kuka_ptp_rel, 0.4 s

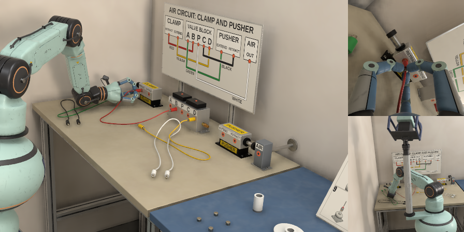R joints -41 67 82 46 -73 39, 628 364 53, 100 -4 -3, -2 -87 50, 8, tips 0 -13 131, 10 5 131, -11 6 131. Torso joints 278. Base. Camera -370 -1398 671, 53 78 -34, 83 -55 4

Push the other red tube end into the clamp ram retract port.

PTP_REL {A1 0.01, A2 0.31, A3 -0.97, A4 0.60, A5 0.46, A6 -0.63}
GRIP(0.0)
SET_thumb({thumb_x 0.0, thumb_y 4.5, thumb_z -4.3})
SET_index({index_x -5.0, index_y -3.0, index_z -5.2})
SET_middle({middle_x 4.9, middle_y -3.5, middle_z -5.3})
